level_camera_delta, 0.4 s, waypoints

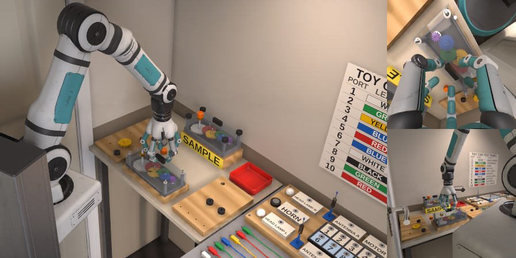R -42 1018 1290, 1 100 -1, -68 1 73, 58, tips 0 -37 146, 36 -12 146, 22 30 146, -22 30 146, -35 -11 147. Base. Camera 1928, 4 58 82, 100 -7 0

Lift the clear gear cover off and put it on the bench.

R498516501501500501501t500500500i500500500m500500500r500500500l500500500 B500500500
